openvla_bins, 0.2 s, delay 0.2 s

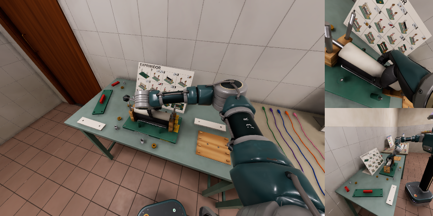R -56 30 667, 4 70 71, 30 -69 66, 41, tips 15 18 124, 24 73 125, 6 73 126, -10 43 56, -22 42 51. Base. Head -11 46. Camera 614, 0 -69 -72

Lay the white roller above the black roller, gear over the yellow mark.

128 120 120 128 128 128 107 127 114 130 129 135 130 128 136 130 128 128 128 128 128 128 128 128 128 128 128
